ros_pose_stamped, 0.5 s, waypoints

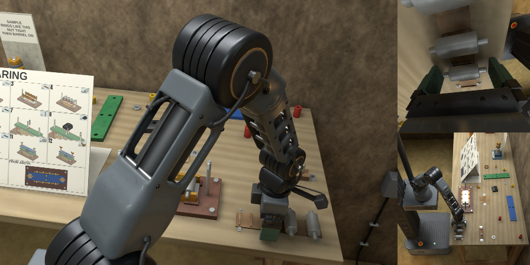R 369 -263 871, 0 0 -100, -100 1 0, 94. Base. Camera -189 -148 1522, 80 8 -60, 13 -99 3
pose: {position: {x: 0.3688, y: -0.2629, z: 0.8711}, orientation: {x: 0.704, y: -0.710, z: 0.001, w: 0.000}}
gripper: {position: 0.0935}
base: {forward: 0.0000, left: 0.0000, turn_left: 0.000}

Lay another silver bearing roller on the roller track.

pose: {position: {x: 0.3687, y: -0.2629, z: 0.8713}, orientation: {x: 0.704, y: -0.710, z: 0.005, w: 0.001}}
gripper: {position: 0.0695}
